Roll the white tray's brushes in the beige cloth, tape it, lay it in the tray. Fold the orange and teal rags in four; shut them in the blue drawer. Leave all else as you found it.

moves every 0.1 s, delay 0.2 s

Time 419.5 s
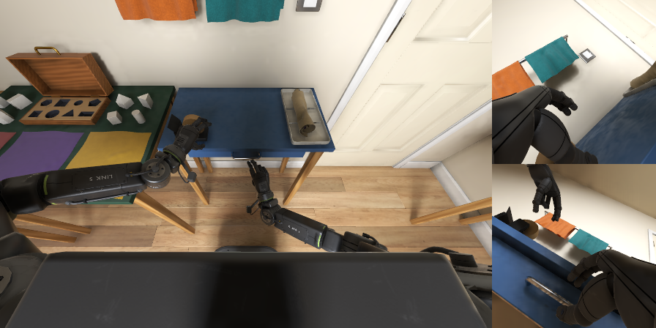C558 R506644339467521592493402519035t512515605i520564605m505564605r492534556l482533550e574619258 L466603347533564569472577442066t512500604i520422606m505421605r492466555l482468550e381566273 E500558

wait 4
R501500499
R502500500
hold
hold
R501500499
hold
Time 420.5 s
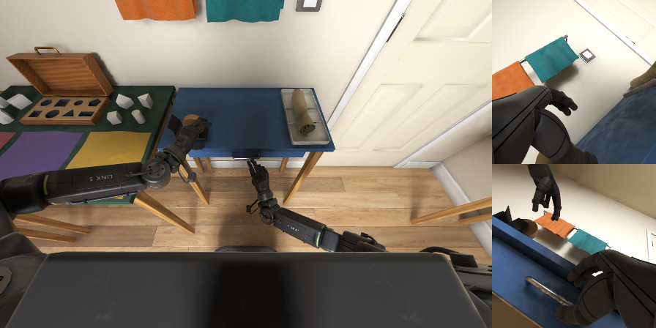C558 R506644340468521592493402519035t512515605i520564605m505564605r492534556l482533550e574619258 L466603347533564569472577442066t512500604i520422606m505421605r492466555l482468550e381566273 E500558

Rt500502500i500498500m500498500
R499500501t500503500i500499500m500499500
R498500504501501500500t501517497i499492499m500492498r500500498l500500499
R497500507503501501500t500503500i500496500m500496500r499500500l501500500
R496501510503502501500t501512497i499493499m500493498r500500499l500500499
R495501513503502501500t500494501i501501500m500501501r500500501l500500501
R494501515503502501500t500495501m500501501
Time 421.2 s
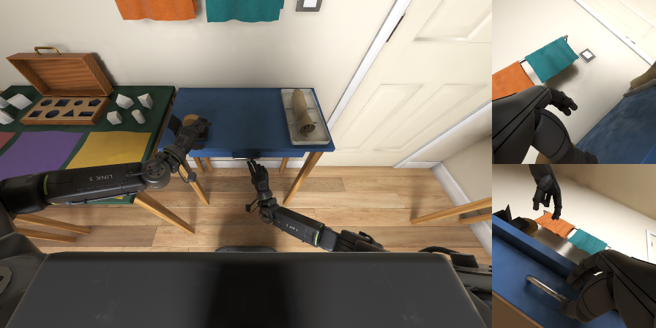C558 R505644342468518593494402517020t513525604i519557605m505558605r492534555l482533550e571619260 L466603347533564569472577442066t512500604i520422606m505421605r492466555l482468550e381566273 E500558

R494500516
R495499516
R496500514
R496499512
R498499509
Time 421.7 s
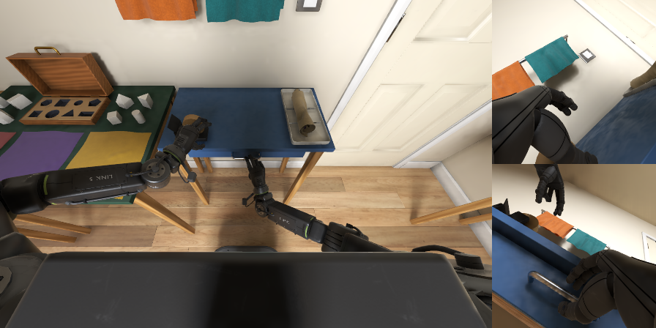C558 R503645348470515594495401514026t513520605i520559605m505559606r492534556l482533551e564618265 L466603347533564569472577442066t512500604i520422606m505421605r492466555l482468550e381566273 E500558

R499499506
R500499503
R500500501
hold
hold
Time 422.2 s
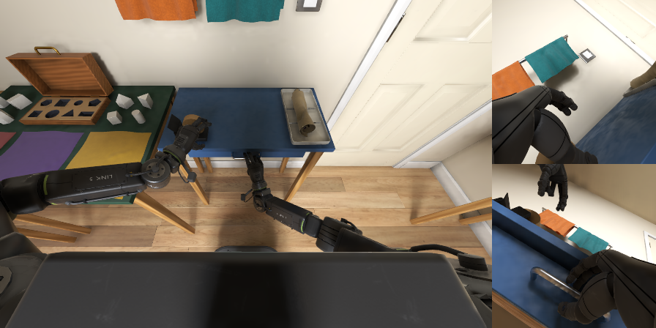C558 R502644352470515594495401515026t513520605i520559605m505559606r492534556l482533551e562618267 L466603347533564569472577442066t512500604i520422606m505421605r492466555l482468550e381566273 E500558

hold
Rt500506500i500497501m500495500
Ri500496501
Rt500506500i500495500m500494500
Rt500505500i499493500m500494500
Rt500504500i500493500m500494500
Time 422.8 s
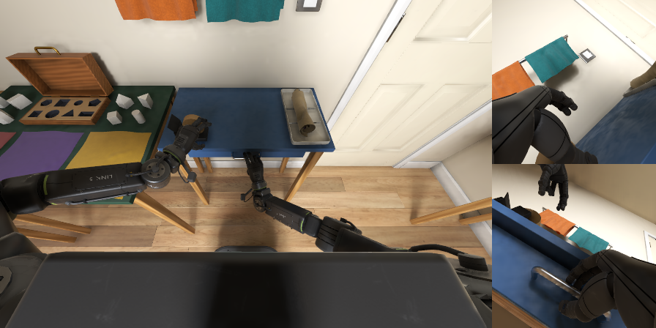C558 R502645352470516594495401515018t513525605i520556606m505554606r492534556l482533551e562618267 L466603347533564569472577442066t512500604i520422606m505421605r492466555l482468550e381566273 E500558

Rt500505500i500494500m500494500
Rt500505500i500493500m500494500
Rt500505500i500493500m500494500
Rt500505500
Rt500506499i499494498m500497499
